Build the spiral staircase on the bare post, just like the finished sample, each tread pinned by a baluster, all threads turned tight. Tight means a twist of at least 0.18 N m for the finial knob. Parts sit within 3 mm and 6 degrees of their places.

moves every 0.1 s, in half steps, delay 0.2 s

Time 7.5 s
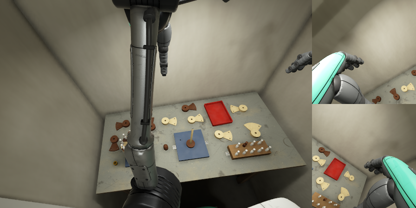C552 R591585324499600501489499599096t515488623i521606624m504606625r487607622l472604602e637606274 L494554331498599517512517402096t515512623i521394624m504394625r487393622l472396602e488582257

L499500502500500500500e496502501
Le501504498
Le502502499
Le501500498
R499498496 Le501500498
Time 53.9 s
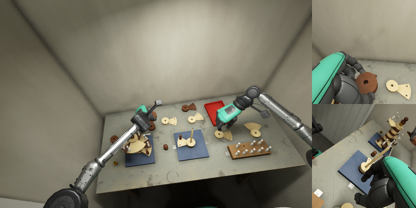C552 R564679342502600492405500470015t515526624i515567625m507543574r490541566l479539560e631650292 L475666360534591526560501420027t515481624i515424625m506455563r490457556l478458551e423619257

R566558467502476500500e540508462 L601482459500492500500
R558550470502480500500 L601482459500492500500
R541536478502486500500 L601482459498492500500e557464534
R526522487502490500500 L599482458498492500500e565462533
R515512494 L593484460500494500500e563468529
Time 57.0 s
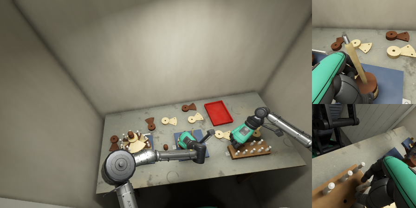C552 R585708332503600496415500448012t515528624i515566626m507543574r491540566l479539560e644658279 L523703340530591528568500427027t514481624i514424625m506455563r490457556l478458551e454622283

L502502502
hold
hold
L500500500
Rt500503500i500496500 Lt502484497i503517497
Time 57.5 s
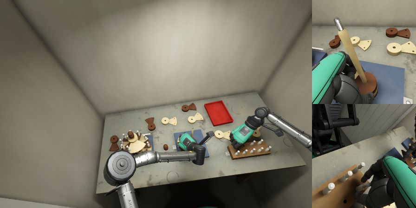C552 R585708332503600496415500448012t515528624i515566626m507543574r491540566l479539560e644658279 L523706340530591528568500427027t514481624i514424625m506455563r490457556l478458551e454627284

Rt500505500i501494500 L500500500500502500500t501494499i501506499
Rt500505500i501494500 Lt500501500i500499500
Rt500505500i501494500 Lt500501500i499499500
Rt500505500i501494500 Lt500502500i500498500
Rt500505500i501494500 Lt500502500i500498500
Rt500501499i500498499 Lt500506500i500495500m500501502r500501501l500501501
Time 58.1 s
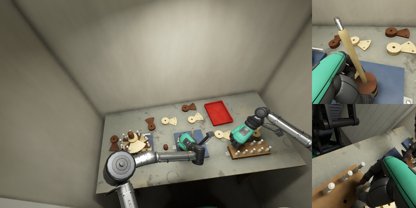C552 R585708332503600496415500448002t515534625i516559626m507543574r491540566l479539560e644658279 L523706340530591528567500426030t514483624i514422625m506455563r490457556l478458551e453627284

Rt500505498i500493497m500500499r500500499l500500499 Lt501508500i500493500m500501506r500501502
R500498500t501510496i501489495m500500497r500500497l501500497 L500496500i500495500r500502506l500501504
R500478500t501514495i502487495 L496478496i501498500m500500506r500501504l500501504
R500454500m500500497r500500497 L487458491m500500506r500502507l501501506
R496430502m500500497r499500497l501500497e502492498 L468440482500504502500r500501505e461462470
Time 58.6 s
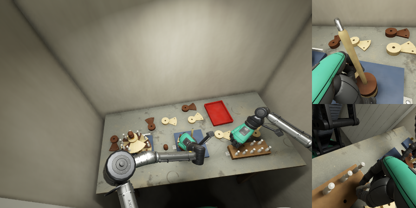C552 R585708332503600495415500448000t515535624i516556625m507543572r491540564l479539558e644658279 L523706340530591528567500426041t514491624i514415625m506456568r490458559l478460553e453626284

R489418507m500500497e495474513 L448430476498510504500m500500503r500501505l501501504e439456453
R464426520500498500500i502487495m500500497r500500497 L431432470498516504500m500500502r500500502l500500502e420464435
R436444537t501513496m500500497r500501497l500500498 L421440469496520504500e408474420
R416474547498496500500m500500497l500500498 L415444469496522504500e409484408
R410494553t502514496m500500497r500501497l500500498 L415444471496522504500e414496400
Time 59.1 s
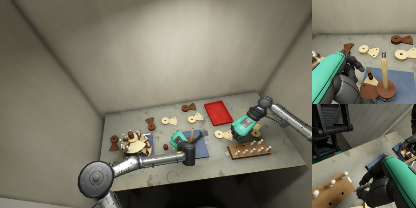C552 R580690334502600496415500447000t515536624i516556625m507544568r490540560l479539555e642653282 L511690334530592524561501421041t515492624i515415625m506456574r490460566l479461559e440618274

R408506552500498500500 L417446469497522506500e419510395
R408506552502498500500m500501497r500501498l500501499 L417444467497522506500e433520394
R406506548502496500500 L417442467497522506500
R403506544502496500500 L415444469497522506500
R398506535502496500500r499501499l500501499 L415444469497524506500
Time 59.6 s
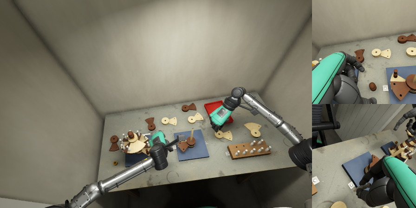C552 R556688348503600495416499445000t515536624i516556625m507544564r490541557l479540552e620652297 L489675325531594515544500410041t515492624i515415625m506456574r490460566l478461559e418618247

R397508523 L417444467497524506500
R397508503502496500500 L417444467497522508500
R399506483 L419446469497522508500
R406504460504498500500e466502500 L427450472497520506500
R416504443502498500500e494506497 L438458475497518506500
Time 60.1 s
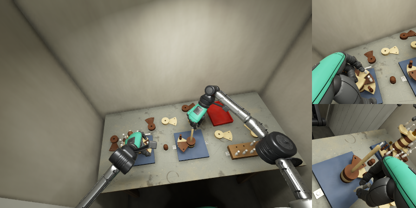C552 R529690353503600495419500442000t515536624i516556625m507545563r490542556l478541551e591649303 L467660316529596508524501403041t515492624i515415625m506456574r490460566l478461559e409632223

R430504438 L456468481500514504500
R441508445500498502500 L473480489500508502500
R463512466 L485490494500504502500
R482520484 L492494497
R494518495500500500500 L496498500
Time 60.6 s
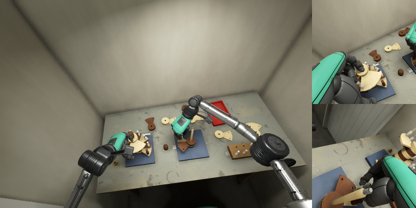C552 R509691339503600496420500440000t515536624i516556625m507545563r490542556l478541551e586651303 L454651311526596504512500401041t515492624i515415625m506456574r490460566l478461559e408639215

R500510498
R502504500 L500500500
hold
hold
hold
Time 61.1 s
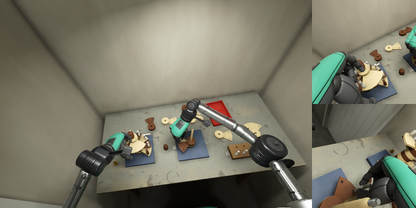C552 R508694338503600496420501440000t515536624i516556625m507545563r490542556l478541551e586653303 L453651310526597504512500401041t515492624i515415625m506456574r490460566l478461559e408639214

R498508498502500500500
R498516496504500500500
R498518496
R500516498
R500518498
R500518498
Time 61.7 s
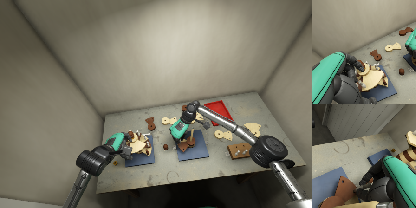C552 R508697338503600498420501440000t515536624i516556625m507545563r490542556l478541551e587655302 L453651310526597504512500401041t515492624i515415625m506456574r490460566l478461559e408639215

R500516498
R500516498
R500512500
R500508500
hold
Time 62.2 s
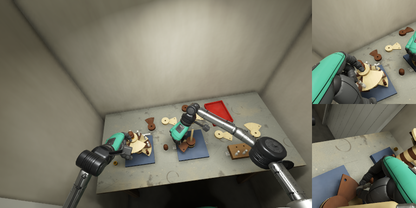C552 R508702337503600498420501440000t515536624i516556625m507545563r490542556l478541551e587657302 L453651310526597504512500401041t515492624i515415625m506456574r490460566l478461559e408639215

hold
hold
R502500500500502500500t501507498i501493498 L515506512500494500500
Rt500501500i500499500 L529512525500484498500
Rt500499500i500501500 L546520537500474496500
Rt500498500i500501500 L557524546500468496500
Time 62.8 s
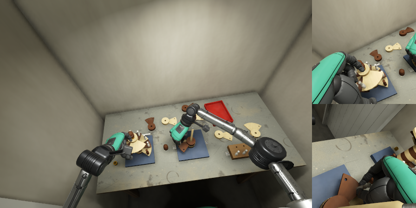C552 R508703337503600498419501441000t515536624i516556625m507545563r490542556l478541551e587657302 L454651311526596504513500401041t515492624i515415625m506456574r490460566l478461559e408638215

Rt500498500i500502500 L563530553502464496500e515434564
R500496500t500497500i499502500 L560534557502464496500
R500474500t500494500i499507500m500500502r500500503l500500502 L554538558503462494500
R500450500500498500500t500495500m500499507r500499504l500499503 L548546561503462494500
R500430502m500500506r501497504l501497504 L539552565505462494500
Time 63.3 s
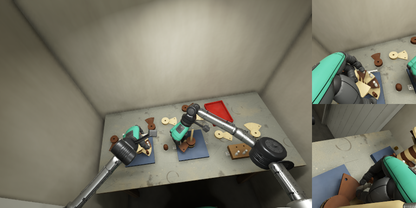C552 R508702337503600498419501441004t515533624i516559626m507545563r490542556l478541551e587657302 L468658324527596512541500409041t515492624i515415625m506456574r490460566l478461559e411624230

R503418506500502500500m500500503r500499505l501499505e501456506 L535556568504462496500
R522414522500508500500m499499504 L531560570504462496500
R544418541500514500500r500500504 L526564573504462496500
R562434557500520500500m500499504r500500502l500500502 L522568575504462496500
R571448568500526500500r500500502 L520570577504462496500e571514584
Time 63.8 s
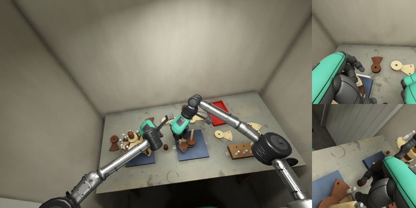C552 R510684339503600498418502443012t515528624i515566626m507544569r490541563l479539557e588648303 L479672342524594523569500428041t515492624i515415625m506456574r490460566l478461559e423614254

R577458571498528498500m500501502r500500502 L518570576506462497500e578522581
R581462569498530498500 L518570576506462499500
R585468553500532500500l501500501 L518570576504462498500
R589480534500536500500 L516572574504462498500
R587494509500538500500e602510483 L515564570506466499500
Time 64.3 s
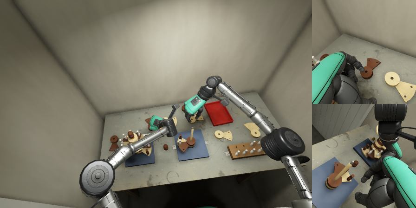C552 R528670356503600497407501463012t515528624i515566626m506543574r490540566l478539559e594640304 L484691363517592534589500455041t515492624i515415625m506456574r490460566l478461559e443619276

R584508487500540500500e620518471 L514554560506470499500
R578520462500540500500 L509538543504478498500
R572526445500538500500 L503524526502486500500e539542512
R568534431500538500500 L499512514502492500500e519530506
R563542420498538500500 L497508506502494500500
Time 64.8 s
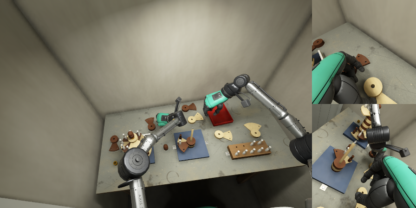C552 R551670357501600496400501497012t515528624i515566626m506544574r490540566l479539560e621644298 L488707380508591541598500481041t515492624i515415625m506456574r490460566l478461559e464635289

R564546414498538500500
R563544414498536502500 L500500502500500500500
R561544416498536502500
R559546418498536500500
R552550427500532500500
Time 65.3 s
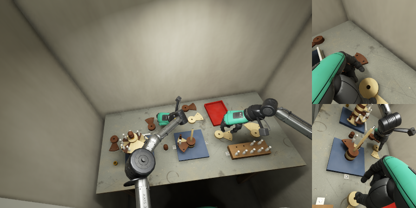C552 R568681337499600496405500532012t515528624i515566626m506544574r490540566l479539560e650648275 L488709382506591542599500485041t515492624i515415625m506456574r490460566l478461559e467639290

R543554440500524500500
R526548467498514500500
R509538489
R500524500
R500514502
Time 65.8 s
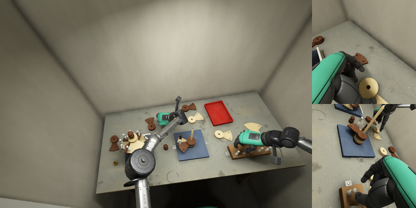C552 R581694321497600496417500555012t515528624i515566626m506544574r490540566l479539560e662643251 L488708382506591542599500485041t515492624i515415625m506456574r490460566l478461559e467639290

hold
hold
hold
R500500500
L498502500
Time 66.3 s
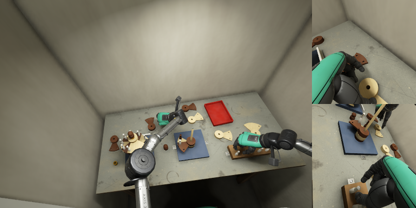C552 R581698321497600495417500555012t515528624i515566626m506544574r490540566l479539560e662644251 L488708382506591542599500485041t515492624i515415625m506456574r490460566l478461559e467639290

L498518500
L498534500e500532500
L500536500
L498530500
L500518500
L500510498
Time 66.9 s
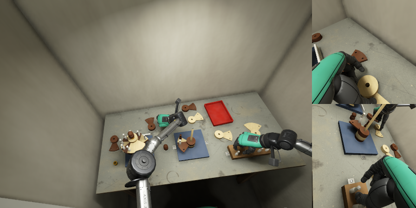C552 R581698321497600495417500555012t515528624i515566626m506544574r490540566l479539560e662644251 L488714382506591541599500485041t515492624i515415625m506456574r490460566l478461559e468644290

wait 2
L500500500
hold
Lt500497500i500503500
Lt500492500i500509500
Lt500488500i500512500
